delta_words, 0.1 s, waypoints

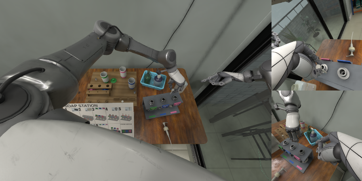R 451 547 354, -48 82 -32, -43 10 90, 0, tips 27 85 103, 30 114 134, 5 43 70, -11 40 63. L 246 615 389, 0 100 0, -80 0 61, 8, tips 17 -39 134, 25 -64 135, 7 -62 135, -11 -47 60. Base. Head 22 58. Camera 847, 0 85 53, 100 0 0

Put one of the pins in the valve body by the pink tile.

R right 0 tipaway 0t500500499i500504498m500500500r500500501 L right 40 down 13 near 13 ccw 3 close 8t499489496i499507497m499506497r500500500 B500500500 E498500
